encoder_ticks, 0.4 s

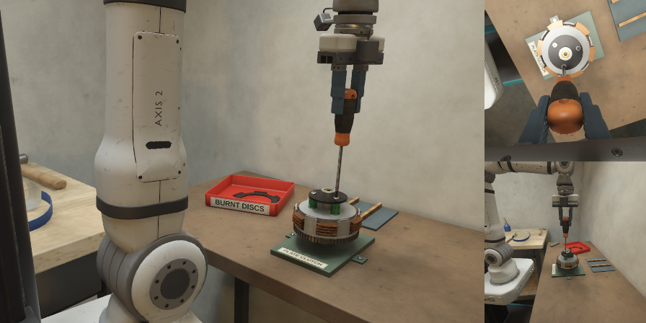R joints 0 -4 100 1 84 -83, 445 2 289, 0 2 -100, 99 -13 0, 31. Torso joints 392. Camera -158 -445 384, 61 75 -26, 78 -63 2
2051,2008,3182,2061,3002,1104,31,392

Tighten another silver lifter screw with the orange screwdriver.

2046,1999,3197,2053,2991,1768,0,392
